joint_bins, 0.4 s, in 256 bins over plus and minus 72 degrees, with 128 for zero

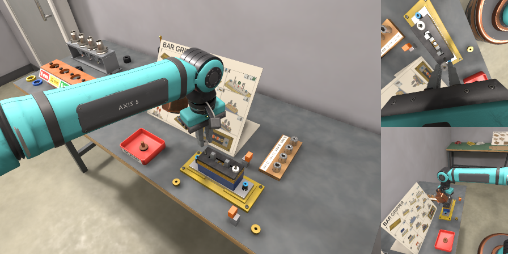R joints 29 -3 102 0 81 -81, 552 -271 149, 0 0 -100, -79 61 0, 17. Camera 90 -457 666, 66 32 -68, 37 -93 -9

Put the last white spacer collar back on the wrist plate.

128 128 129 128 126 128 0
